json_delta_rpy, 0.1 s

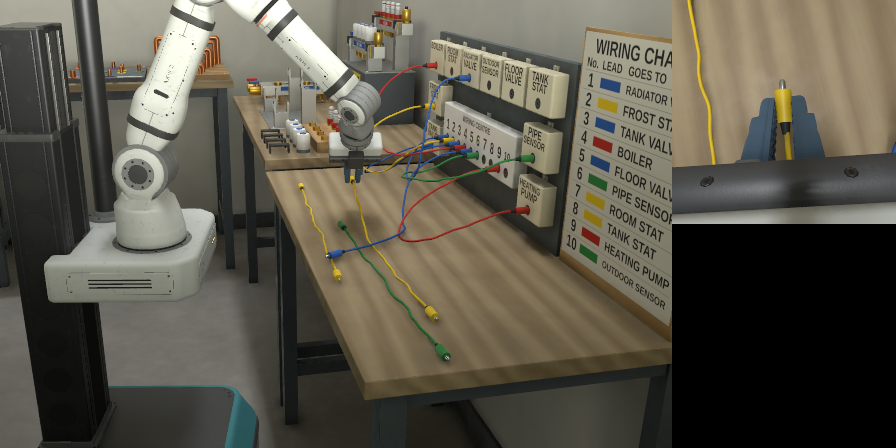R 491 95 84, -2 56 -82, 100 3 -1, 12. Base. Camera 417 -1463 526, 2 94 -33, 100 -2 0

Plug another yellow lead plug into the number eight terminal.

{"arm": {"position": {"x": 9.8, "y": -2.3, "z": 7.0}, "rotation": {"roll": 0.0, "pitch": 0.0, "yaw": -4.1}, "grip": 0.00}}
